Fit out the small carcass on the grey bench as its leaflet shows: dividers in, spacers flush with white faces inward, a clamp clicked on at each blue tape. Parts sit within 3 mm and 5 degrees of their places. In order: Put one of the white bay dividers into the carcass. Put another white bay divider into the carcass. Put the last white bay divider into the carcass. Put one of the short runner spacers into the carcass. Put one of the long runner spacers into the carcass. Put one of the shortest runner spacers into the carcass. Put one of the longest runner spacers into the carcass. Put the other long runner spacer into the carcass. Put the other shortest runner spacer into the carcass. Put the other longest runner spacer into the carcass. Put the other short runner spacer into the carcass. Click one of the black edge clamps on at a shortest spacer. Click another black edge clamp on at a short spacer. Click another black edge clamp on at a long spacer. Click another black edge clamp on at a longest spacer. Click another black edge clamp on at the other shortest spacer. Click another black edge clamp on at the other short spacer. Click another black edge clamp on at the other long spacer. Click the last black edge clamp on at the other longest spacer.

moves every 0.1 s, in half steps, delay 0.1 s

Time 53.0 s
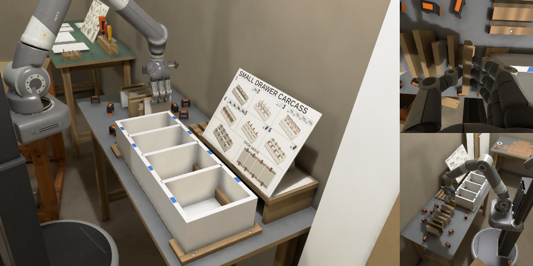C530 R459656614499600504549504413013t500481675i530518678m500518677r470518678e392530573

R516420471499520502500
R523446459498528501500
R528466450498534501500
R527476445498536501500
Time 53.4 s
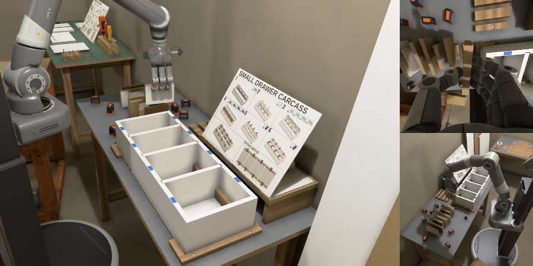C530 R462641608499600504536504407013t500481675i530518678m500518677r470518678e385525566

R528484443498536499500
R530488444500538500500
R530492444500538500500
R529494446498536499500
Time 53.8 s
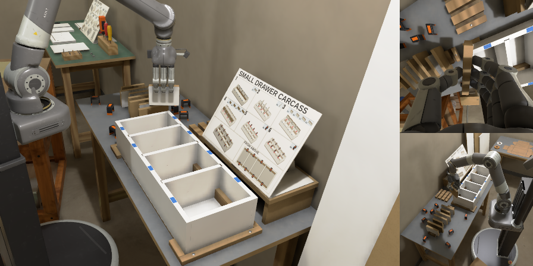C530 R469637594500600503504503400013t500481675i530518678m500518677r470518678e386524563

R529496446498536501500
R529498446498538501500
R529500446498538499500
R527502445498536499500
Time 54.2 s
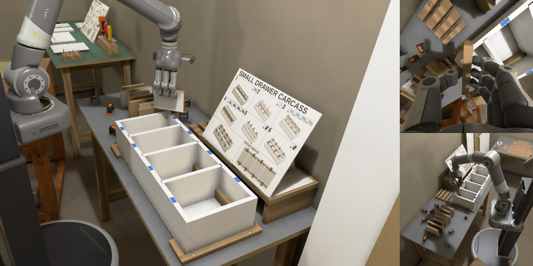C530 R476637582500600502475502403013t500481675i530518678m500518677r470518678e388524562

R528502443498536499500
R530502444498538499500
R530502444498538499500
R527504445500536500500
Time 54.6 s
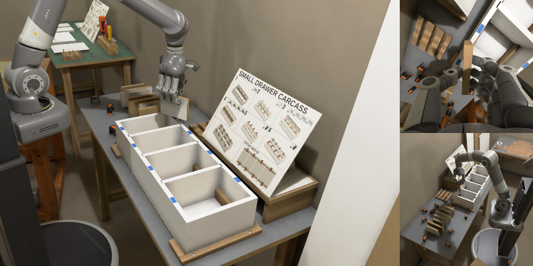C530 R481637571500600501451501413013t500481675i530518678m500518677r470518678e392526562

R527504445500536500500
R530504444498538499500
R529506446498538499500
R527508447499536502500e531516494
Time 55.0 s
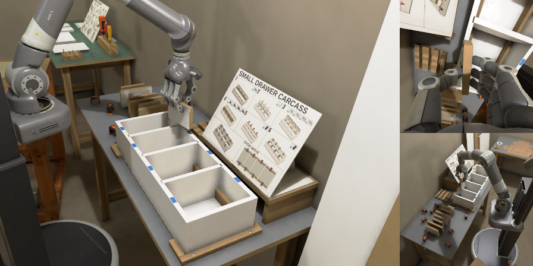C530 R488638557500600500426500433013t500481675i530518678m500518677r470518678e397528563

R522506458500528500500
R515504469500520500500
R508500486500510500500
R503500495
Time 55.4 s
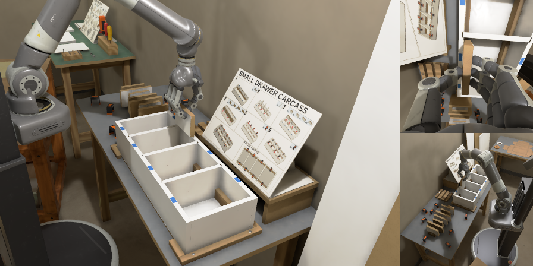C530 R493640548499600501414500449013t500481675i530518678m500518677r470518678e403531562

hold
R499498498498502499500
hold
R499498502500500500500
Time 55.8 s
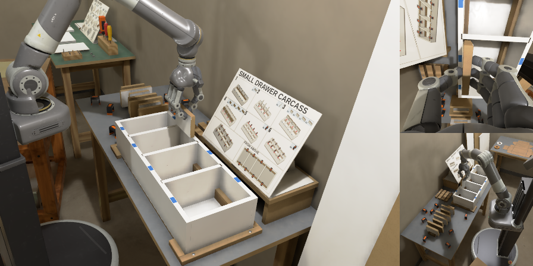C530 R493640548499600500413500450013t500481675i530518678m500518677r470518678e404532562

hold
hold
R499508502498498499500t500510496
R499518504497498497500t500508497m500495499r500494498
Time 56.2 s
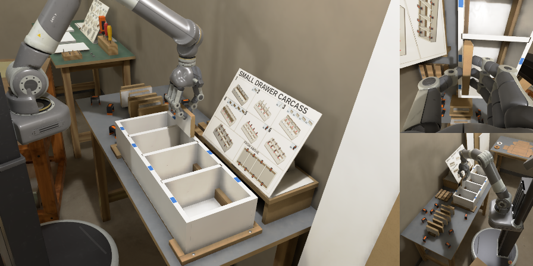C530 R493640548499600500413499450013t500481675i530518678m500518677r470518678e403532562

R498518506495500497500t500507498i500495499r500495498
R499512504m500496499
R499508502t500506498i500496499
R499510502502500501500r500496499
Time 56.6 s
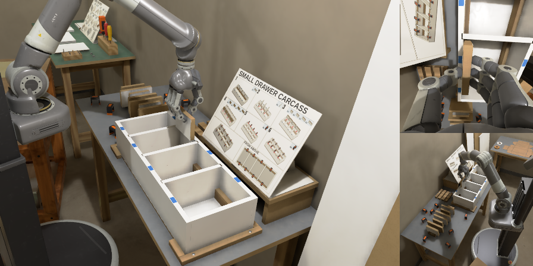C530 R493644549501600497414499450014t500481676i530518678m500518678r470518678e404532564

R501514498504500501500m500497499
R503522495505500503500t500506498
R505536497
R506546502502500499500
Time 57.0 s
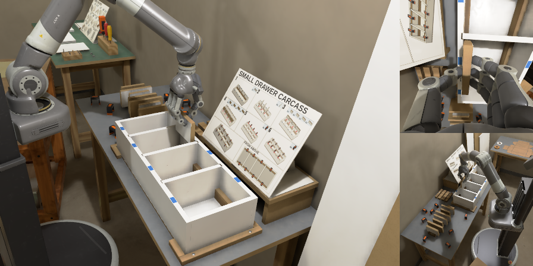C530 R493647549500600499414499450014t500481676i530518678m500518678r470518678e406534564

R501548502
R499542502
R502530501
R502520501501500496500
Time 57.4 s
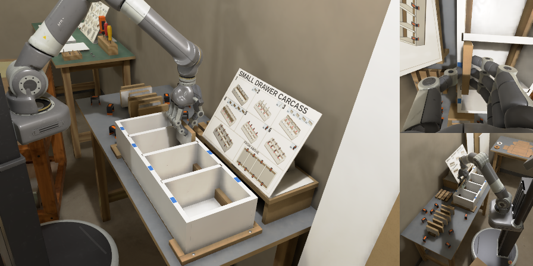C530 R494658549500600500414500450014t500481676i530518678m500518678r470518678e411537565

R498510499508498486500
R496508499515498475500
R496508499518500472500
R496508499518500472500
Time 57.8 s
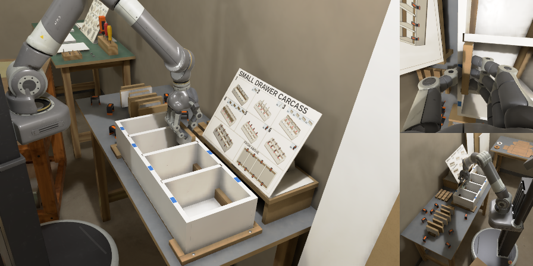C530 R494661549513599508415515450014t500481676i530519678m500518678r470518678e408535562

R496508499518500470500
R496506499518500470500
R498506499515500473500
R500508500514500477500
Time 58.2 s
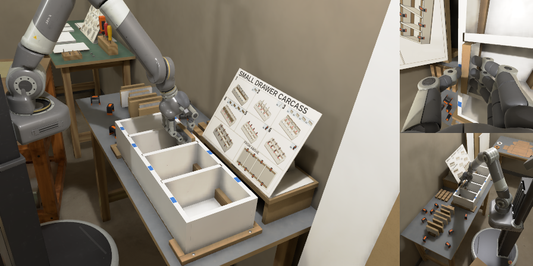C530 R493662548533592520421539453017t500479677i530519678m500519678r470518678e403529550

R499506502514500479500e496492437
R500506500514500479500
R499508502513500481500e502502447
R501508502511500482500t500506498i500496499m500497499r500497499e505504460
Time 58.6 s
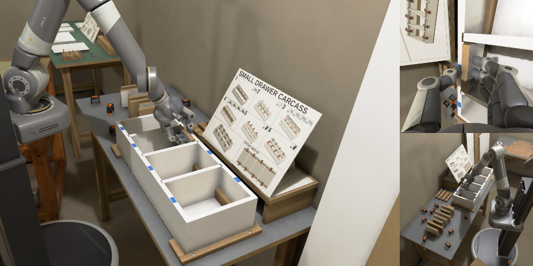C530 R492664548547584528428555458018t500478677i530520678m500520678r470519678e401527538

R502502501t500502500i500499500m500499500r500499500e504504478
R504502501503500495500t500499500i500501500m500501500r500501500
R503500503t500498500i500502500m500502500r500502500
Rt500496500i500503500m500503500r500503500
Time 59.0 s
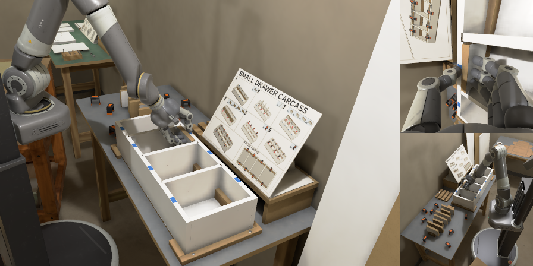C530 R492664548553579530432561460021t500477677i530521679m500521678r470521679e401527532

Rt500494500i500504500m500504500r500504500
R502500501t500493499i500505499m500506499r500505499
Rt500496499i500505499m500506499r500505499
Rt500499499i500502500m500502500r500502500
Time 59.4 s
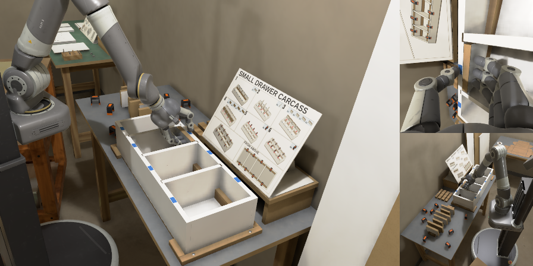C530 R492664548553579531432561460031t500471677i530526678m500526678r470525678e401527532

R499496502499500502500i500499500m500499500
R498486501496500507500r500499500
R498476499493500511500t500501500e480488521
R501470498492500514500e481488534
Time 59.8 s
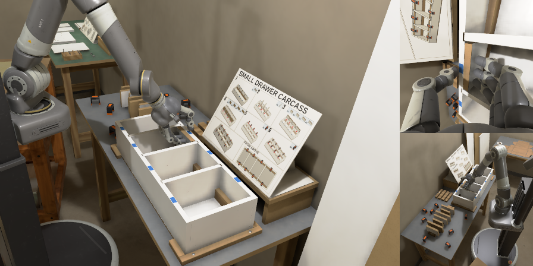C530 R492662548550582529430558459032t500471676i530526678m500527678r470527678e400526533

R502470501491500516500e481490538
R502470501490500516500e483494541
R499470502490498516500e487496540
R495470509490494516500
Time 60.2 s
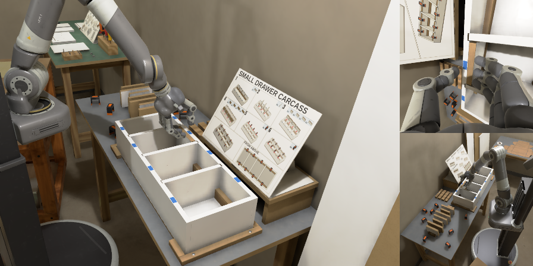C530 R492656548540588524424547455031t500472676i530526678m500526678r470526678e396524541

R489474526490484514500
R480480542491474512500t500501500
R473488555493468511500t500504499i500498500m500499500r500498500
R471496561494466509500t500502500
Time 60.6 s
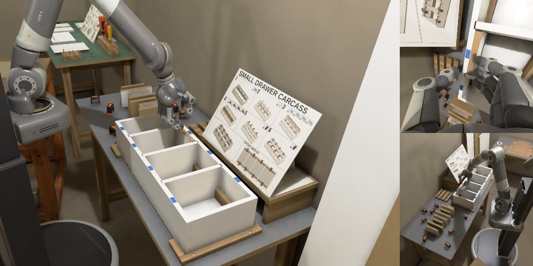C530 R488650555528593522428536441031t500472676i530526678m500526678r470526678e393523546

R469500560494464507500i500499500r500499500
R469498560495464505500t500504499i500498500m500498500r500498500
R471498561495464505500t500501500i500500501m500501500r500500501
R471500561494464507500t500503499i500498500m500499500r500498500
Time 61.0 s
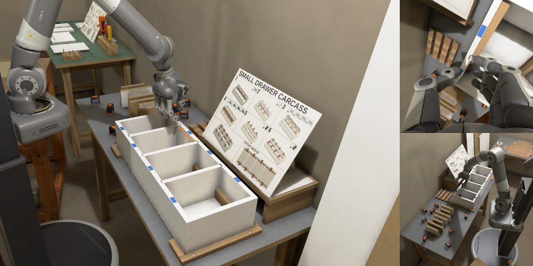C530 R482650567519595524443530424028t500474676i530524678m500525678r470525678e391523549

R471502563492464506500t500500501r500498500
R469502560493466504500t500501500
R469502560493466502500t500504499i500497499m500498500r500497499
R469504560493464502500t500499500i500499500m500498500r500499500
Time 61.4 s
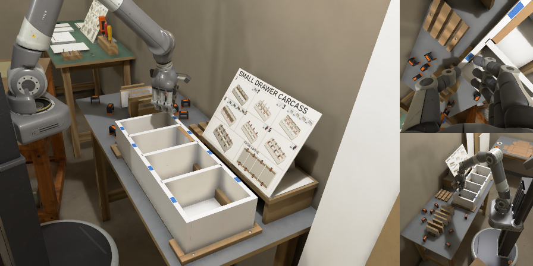C530 R475650580509597522465524410025t500476676i530523678m500525678r470523678e391524553

R471506561493464502500t500499500
R469506562493466502500
R469508562492466500500
R469512562492464500500
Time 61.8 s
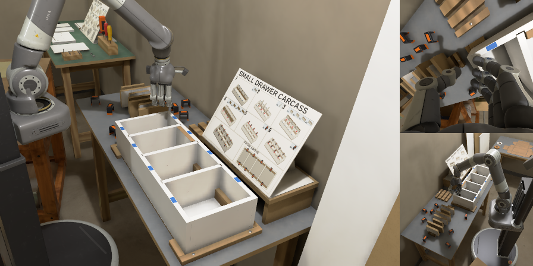C530 R468652595502599517494517402023t500476675i530522678m500523678r470522678e391524557

R469514562492464500500
R471516561492466500500
R469520560492466498500
R469524560492466498500
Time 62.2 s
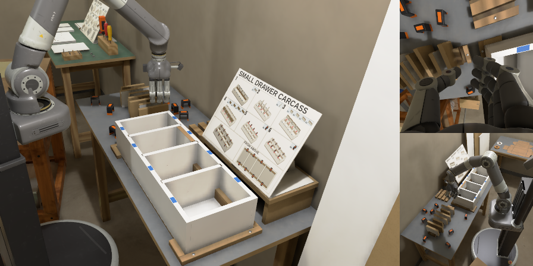C530 R461655609498599510521510403023t500476675i530522678m500523678r470522678e392527564

R469526562492464498500
R470526556494468498500
R478522542497476497500
R486516527499484498500
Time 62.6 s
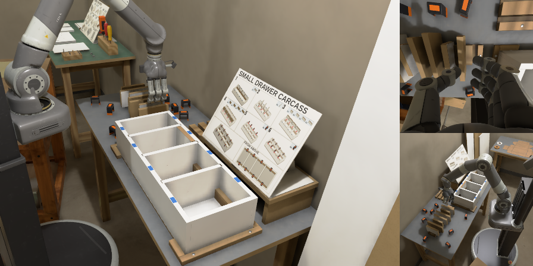C530 R454661622498600504545505411023t500476675i530522678m500523678r470522678e394530572

R493510512
R497504503500498500500
hold
hold
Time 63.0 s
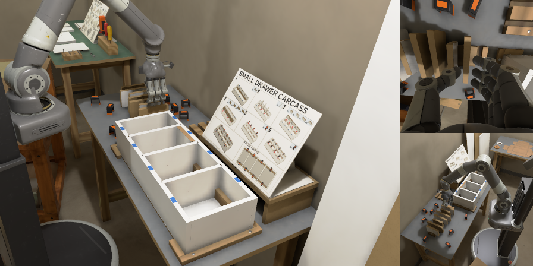C530 R453663624498600503550504413023t500476675i530522678m500523678r470522678e394531574

hold
hold
R499516502
R501534502e520514510
R501544502e524518513
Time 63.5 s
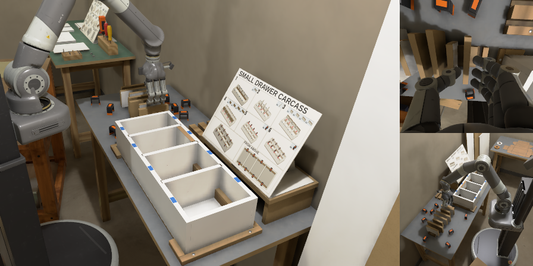C530 R452665625498600503550504413023t500476675i530522678m500523678r470522678e394532575

R502544501e521518514
R500538500
R500532500t500503500i500496500m500497500r500495500
R500520500t500504500i500495500m500496500
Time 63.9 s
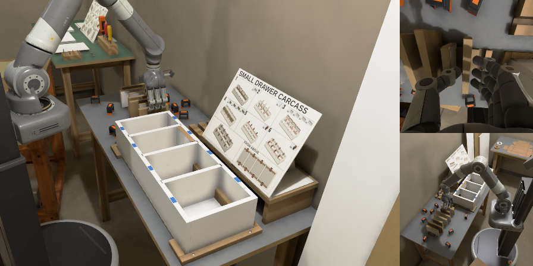C530 R453674625498600503550504413023t500476675i530522678m500523678r470522678e399536578

R500508500i500495500r500495500
R500502500t500504501i500495500m500496501r500494500
Rt500499501i500499500m500496501r500499500
Rt500499500m500495500
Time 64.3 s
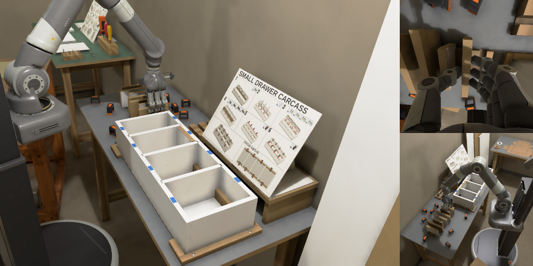C530 R453676625498600503550504413016t500479676i530517679m500518678r470517679e400537579

Rm500494499
Rt500506498i500497499m500498499r500496499
Rt500511496i500495498m500497498r500494498
R500496500t500515495i500493498m500495498r500492498
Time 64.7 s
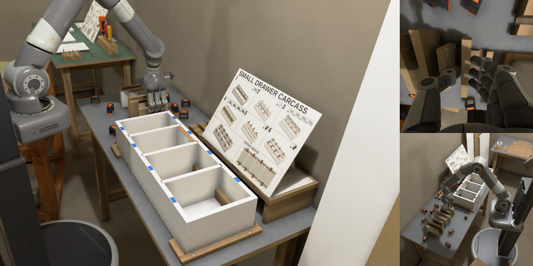C530 R453677625498600503550504413015t500478676i530517678m500516678r470516678e400537579

R500472500t500514495i500493498m500494498
R500440500r500492497
R501412498m500493498
R502396494500498500500
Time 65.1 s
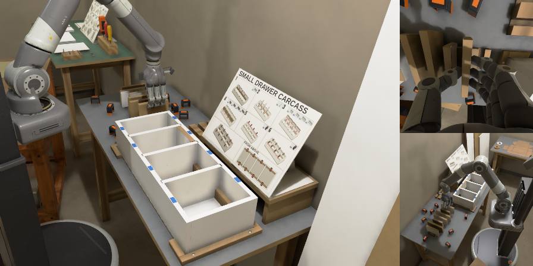C530 R453668625499600504550504413013t500480676i530517678m500516678r470516679e398534577

R508392486500494500500i500492497
R515398473498490501500
R528418450498480501500
R540440430499470502500
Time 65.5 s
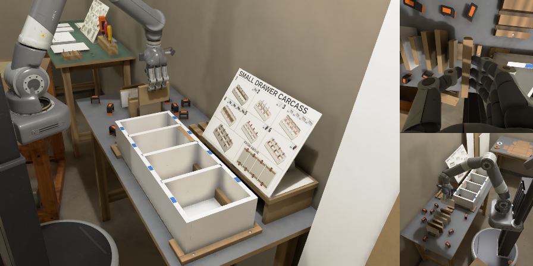C530 R455645620499600503555503417013t500480676i530516678m500516678r470516678e389526568

R548460415500466500500
R552476408498464499500
R550486408498462501500
R552490408500462500500
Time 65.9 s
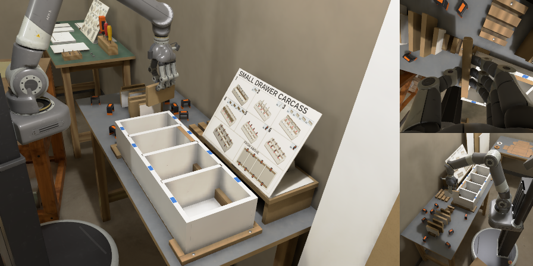C530 R466637601498600502576503435013t500480676i530516678m500516678r470516678e388524559

R550492408500464500500
R550494408498464499500
R550498408498462499500
R550500408498462499500
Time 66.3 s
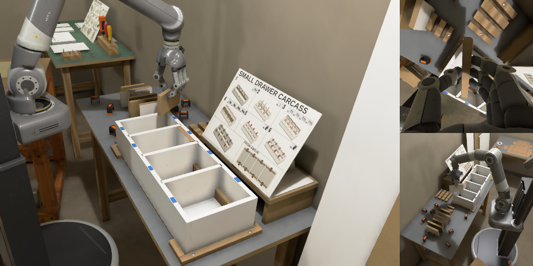C530 R477636581497600502591503459013t500480676i530516678m500516678r470516678e393524554

R550500408499462498500
R549500410501464498500
R549500410500464500500
R550500408498462499500e538516467
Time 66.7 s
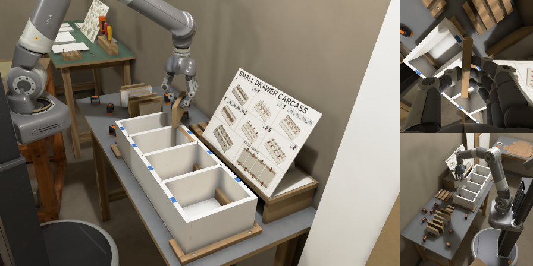C530 R488636560497600501599503487013t500480676i530516678m500516678r470516678e399526548

R552500408499462498500
R550500408501464498500
R550504408500462500500
R550506408498462499500
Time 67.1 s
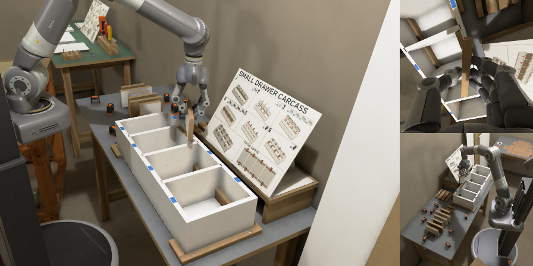C530 R499636539498600500599502516013t500480676i530516678m500516678r470516678e408531541

R549508410499462498500
R546508413501464498500
R538508427501472498500
R528506450498480499500
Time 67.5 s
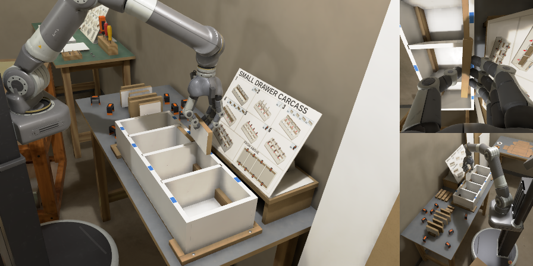C530 R510639520498600500590502543013t500480676i530516678m500516678r470516678e417537533

R513502475498488499500
R504500493
hold
R500498500
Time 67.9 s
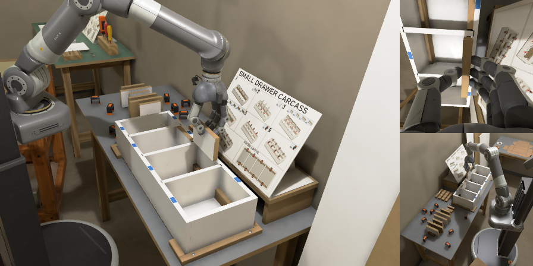C530 R513639514498600499587502550013t500480676i530516678m500516678r470516678e421541529

hold
hold
R500508500502500501500t500510497m500494498r500493497
R500518500504498501500t500509497i500493497m500495498
R502520499504498501500t500508498r500494498
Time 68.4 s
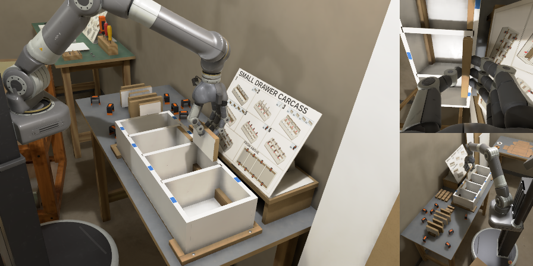C530 R513641514498600500587502550013t500480676i530516678m500516678r470516678e421541529

R501514498i500494498
R501508498m500496498
R501508498t500508497i500495498r500495498
R499514502498500499500
